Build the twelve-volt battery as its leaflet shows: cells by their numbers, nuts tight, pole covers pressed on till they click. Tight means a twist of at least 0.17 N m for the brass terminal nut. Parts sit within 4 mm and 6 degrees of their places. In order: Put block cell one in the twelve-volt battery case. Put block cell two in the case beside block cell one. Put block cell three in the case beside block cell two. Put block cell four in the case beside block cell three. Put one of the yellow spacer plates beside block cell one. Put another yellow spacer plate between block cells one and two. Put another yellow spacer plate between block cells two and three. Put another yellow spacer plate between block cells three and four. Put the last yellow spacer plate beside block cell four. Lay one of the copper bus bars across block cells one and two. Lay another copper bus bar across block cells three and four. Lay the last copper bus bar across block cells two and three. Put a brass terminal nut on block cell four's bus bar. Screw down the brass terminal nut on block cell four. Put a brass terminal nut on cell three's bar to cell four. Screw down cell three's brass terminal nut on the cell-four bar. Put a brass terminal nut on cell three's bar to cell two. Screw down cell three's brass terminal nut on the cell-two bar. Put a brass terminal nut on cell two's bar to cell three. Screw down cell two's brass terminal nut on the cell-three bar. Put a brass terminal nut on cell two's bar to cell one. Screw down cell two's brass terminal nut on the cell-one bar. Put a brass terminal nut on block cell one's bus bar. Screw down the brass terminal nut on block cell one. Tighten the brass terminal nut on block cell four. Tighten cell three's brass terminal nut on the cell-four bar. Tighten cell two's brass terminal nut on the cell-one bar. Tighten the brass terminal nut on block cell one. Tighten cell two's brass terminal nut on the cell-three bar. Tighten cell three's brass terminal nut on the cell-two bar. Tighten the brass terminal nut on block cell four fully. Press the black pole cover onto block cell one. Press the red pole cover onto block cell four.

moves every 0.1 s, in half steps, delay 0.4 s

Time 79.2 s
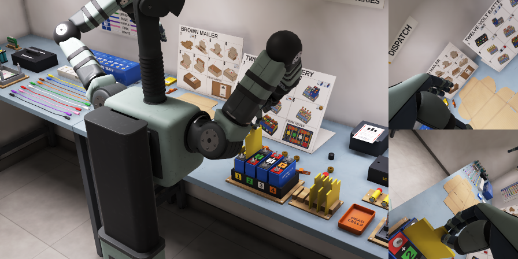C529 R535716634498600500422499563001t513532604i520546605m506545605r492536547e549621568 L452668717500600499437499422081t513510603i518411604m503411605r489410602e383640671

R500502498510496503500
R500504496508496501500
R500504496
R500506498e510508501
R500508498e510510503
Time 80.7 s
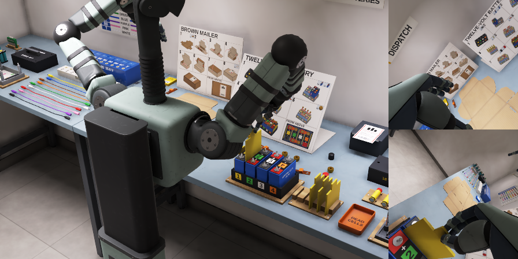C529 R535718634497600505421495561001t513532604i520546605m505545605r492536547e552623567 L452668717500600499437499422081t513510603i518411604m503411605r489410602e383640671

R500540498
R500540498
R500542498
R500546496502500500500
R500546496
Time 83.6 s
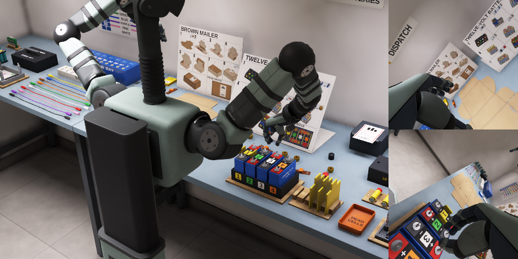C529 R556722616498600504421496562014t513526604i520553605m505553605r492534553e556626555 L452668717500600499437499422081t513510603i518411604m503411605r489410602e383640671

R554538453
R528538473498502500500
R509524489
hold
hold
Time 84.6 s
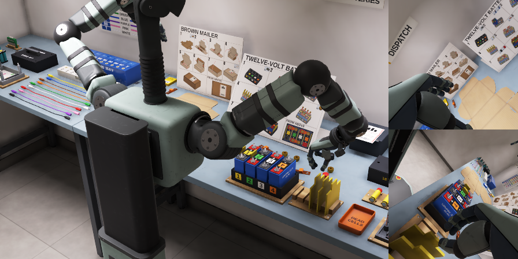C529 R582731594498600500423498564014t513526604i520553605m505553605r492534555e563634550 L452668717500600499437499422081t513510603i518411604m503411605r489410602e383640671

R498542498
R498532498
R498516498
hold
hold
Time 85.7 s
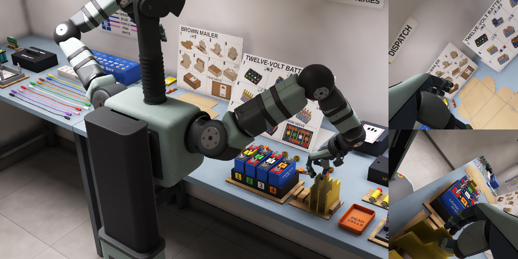C529 R582740594499600500422499563014t513526604i520553605m505553605r492534555e567639553 L452668717500600499437499422081t513510603i518411604m503411605r489410602e383640671

Rt500505500i500494500m500495500
Rt500504500i500495500m500495500
Rt500504500i499494500m500495500
Rt500503499i499498499m500499499
Rt501508497i499497498m500498498r500500499
Rt501513495i498496497m500496497r500500497
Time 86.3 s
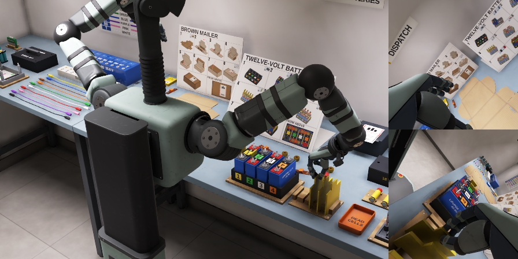C529 R582740594499600500422499563003t513531605i521546606m505546606r492534555e567639553 L452668717500600499437499422081t513510603i518411604m503411605r489410602e383640671

hold
R498484498i498494498m500494497
R498456498r500500498e484480481
R498430498i499493498r500500498
R498414498r500500498
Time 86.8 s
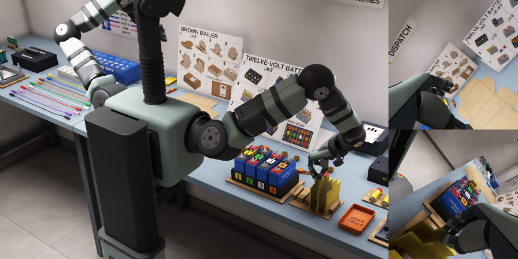C529 R582740594499600500422499563001t513532604i520546605m505546605r492534553e567639553 L452668717500600499437499422081t513510603i518411604m503411605r489410602e383640671

R496410498
R496410500r500500498
R481418514
R455426536
R429442557r500501498
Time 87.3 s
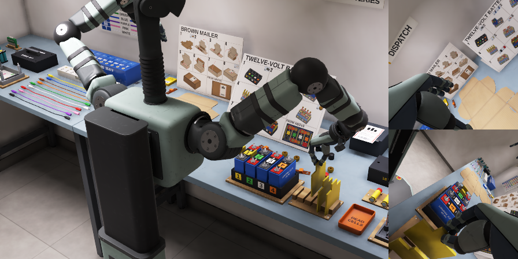C529 R582722594499600500422499563000t513532604i520545606m506546605r492534550e559630547 L452668717500600499437499422081t513510603i518411604m503411605r489410602e383640671

R408458575
R399476584
R396494588
R403514579r500501500e502496544
R418534566502500502500
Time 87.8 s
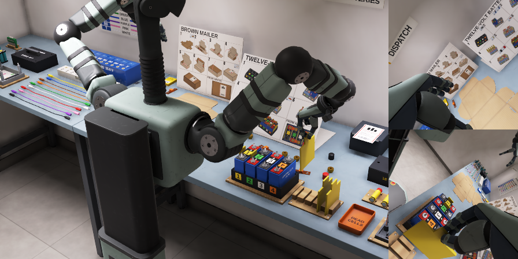C529 R568705606499600500422500563000t513532604i520545606m506546605r492535548e549621546 L452668717500600499437499422081t513510603i518411604m503411605r489410602e383640671

R444546545
R472548523
R490536505
R498518498
hold
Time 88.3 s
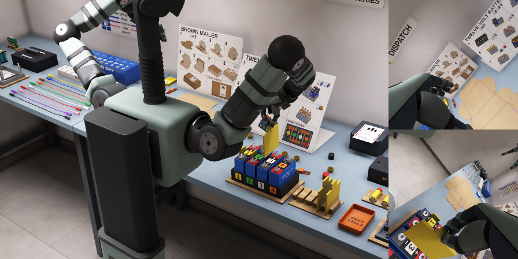C529 R545710625499600499422500563000t513532604i520545606m506546605r492536547e549620558 L452668717500600499437499422081t513510603i518411604m503411605r489410602e383640671

R500498496
hold
hold
R502500498503502506500
R502502498505506510500
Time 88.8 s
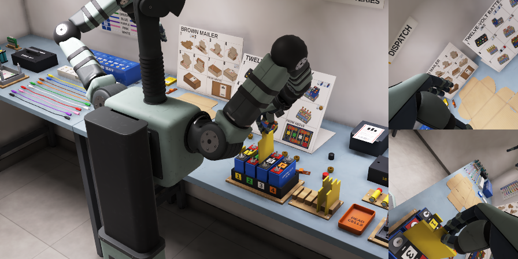C529 R544715626499600500422499563000t513532604i520545606m506546605r492536547e550622561 L452668717500600499437499422081t513510603i518411604m503411605r489410602e383640671

R502506498
R500506498
R498506498
R498506498
R500508498
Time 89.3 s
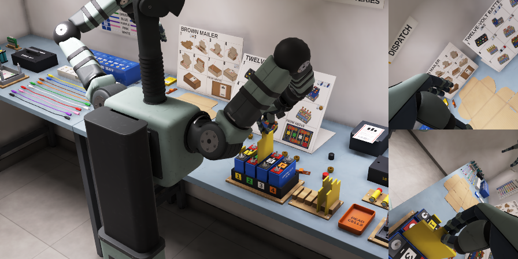C529 R544716627494600502424494565000t513532604i520545606m506546605r492536547e553623560 L452668717500600499437499422081t513510603i518411604m503411605r489410602e383640671

R500506498500500502500
hold
hold
hold
hold
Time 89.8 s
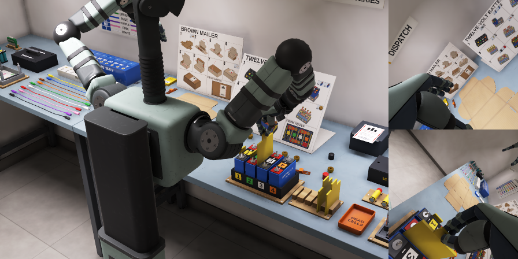C529 R544718627494600502424494565000t513532604i520545606m506546605r492536547e554624561 L452668717500600499437499422081t513510603i518411604m503411605r489410602e383640671

hold
hold
R500498496
hold
Rt502511496i499495498m499494497r500501499
hold
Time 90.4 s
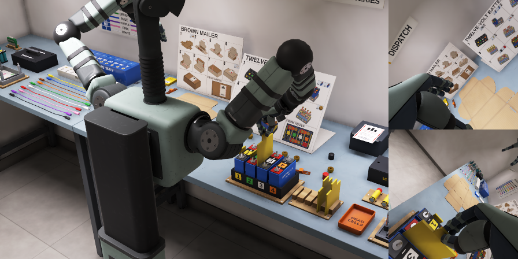C529 R544718627494600502424494565000t513532604i520545606m506546605r492536547e554625561 L452668717500600499437499422081t513510603i518411604m503411605r489410602e383640671

hold
R500520498
R500538498
R500544498
R500542498
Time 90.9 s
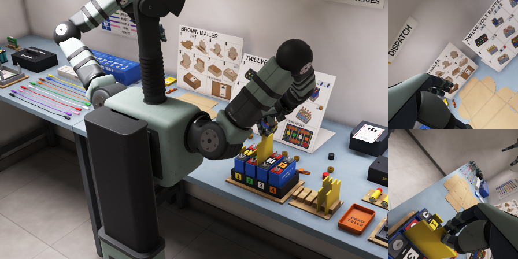C529 R544718627494600502424494565001t513532604i520545606m506546605r492537546e554624561 L452668717500600499437499422081t513510603i518411604m503411605r489410602e383640671

R500542498
R498542496
R498544498
R500544498
R500536498
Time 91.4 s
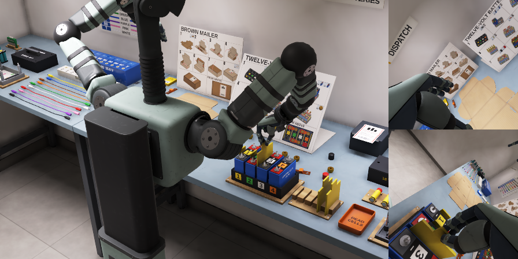C529 R544729627493600502424494565001t513532604i520545606m506546605r492537546e558630567 L452668717500600499437499422081t513510603i518411604m503411605r489410602e383640671

R500526498
R500514498
hold
hold
hold
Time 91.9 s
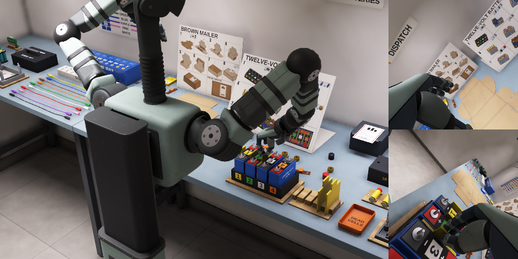C529 R544740627493600502424494565001t513532604i520545606m506546605r492537546e562636572 L452668717500600499437499422081t513510603i518411604m503411605r489410602e383640671

Rt501508497i499496498m499496498
R500500498t500503499i500499499m500498499
Rt500499500i500501500m500501500
R500494498
R498474496t500499500i500501500m500501500
R501452494t500499500i500501500m500501500
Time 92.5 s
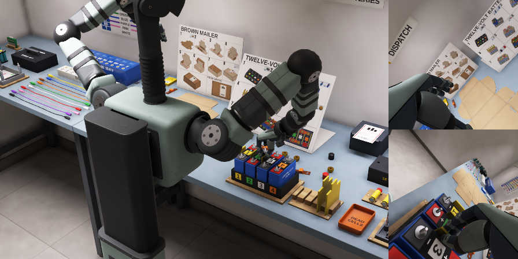C529 R544740627494600502424494565001t513532604i520546605m505546605r492537546e563636572 L452668717500600499437499422081t513510603i518411604m503411605r489410602e383640671

R515440485t500497500i500503500m500503500
R531440471t500494500i500507500m500506500r500499504
R556448449500498498500t500496500i500506500r500497505
R578458431498498498500r500499505
R591470421498500498500r500499505
